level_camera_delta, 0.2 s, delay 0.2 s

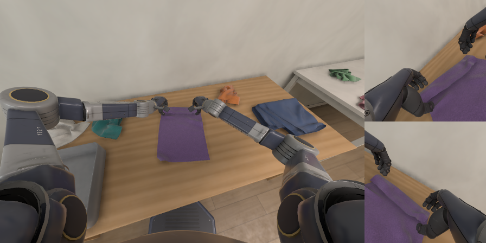R 83 548 528, -16 96 25, -16 -27 95, 45, tips 15 17 125, 21 76 125, 4 77 126, -13 77 121, -28 80 109. L -111 549 528, 17 95 24, -17 27 -95, 45, tips 15 -17 125, 21 -77 126, 4 -77 126, -13 -77 122, -28 -79 109. Base. Head 0 52. Camera 1425, 0 79 62, 100 0 0

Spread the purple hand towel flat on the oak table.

R500498501498500500500t500500500i500500500m500499500r500500500l500500500 L501498500498500500499t500500500i500500500m500500500r500500500l500500500 B500500500 E501500
